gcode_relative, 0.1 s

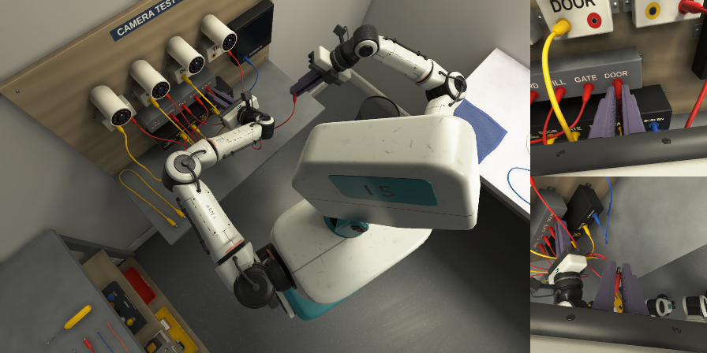R 483 -168 262, 30 49 -82, -43 -70 -57, 10. L 654 53 185, 92 23 -32, 25 -97 0, 10. Base. Camera 54 242 1038, 27 -21 -94, -51 -86 4

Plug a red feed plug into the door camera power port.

T1 G91 G1 X0.0 Y0.0 Z0.0 A0.0 B0.0 C0.0 S0.1
T2 G91 G1 X2.7 Y0.6 Z0.1 A0.0 B0.0 C0.0 S0.1
